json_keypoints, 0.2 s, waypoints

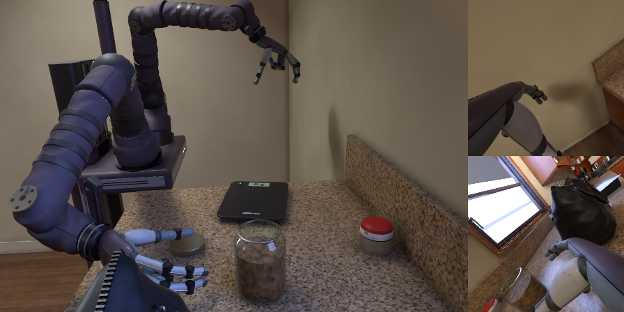R 325 -824 1007, 95 21 -21, 22 -98 1, 114, tips 15 -23 138, 24 108 141, 6 107 141, -9 32 70, -22 31 63. L 556 -99 1189, 0 0 -100, -100 0 0, 114, tips 15 25 137, 24 -109 141, 6 -109 141, -9 -32 70, -22 -32 63. Camera 404 -1314 1334, 0 95 -32, 100 -1 -6
{"right": {"points": [210.1, -850.0, 1032.7, 309.8, -759.0, 1006.7, 339.3, -889.9, 1007.9], "thumb": [15.0, -23.2, 137.9], "index": [24.0, 107.8, 140.9], "middle": [6.1, 107.3, 140.5], "ring": [-8.9, 32.0, 70.3], "little": [-22.2, 31.4, 62.5]}, "left": {"points": [556.3, -98.7, 1309.1, 489.1, -98.5, 1189.2, 623.3, -98.6, 1189.1], "thumb": [15.1, 24.7, 137.3], "index": [23.8, -109.1, 140.7], "middle": [6.0, -109.3, 140.5], "ring": [-9.1, -31.9, 70.0], "little": [-22.2, -31.6, 62.8]}}

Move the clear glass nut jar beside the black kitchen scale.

{"right": {"points": [218.2, -849.9, 1024.0, 317.5, -758.6, 997.5, 347.4, -889.4, 998.5], "thumb": [15.2, -21.7, 138.3], "index": [23.2, 108.1, 140.7], "middle": [6.2, 107.5, 140.6], "ring": [-8.9, 32.1, 69.7], "little": [-22.2, 31.6, 62.7]}, "left": {"points": [556.1, -98.4, 1308.8, 489.0, -98.2, 1188.8, 623.2, -98.4, 1188.8], "thumb": [15.0, 24.4, 137.4], "index": [23.1, -109.2, 140.6], "middle": [5.0, -109.3, 140.5], "ring": [-9.0, -31.9, 69.9], "little": [-22.2, -31.6, 62.7]}}
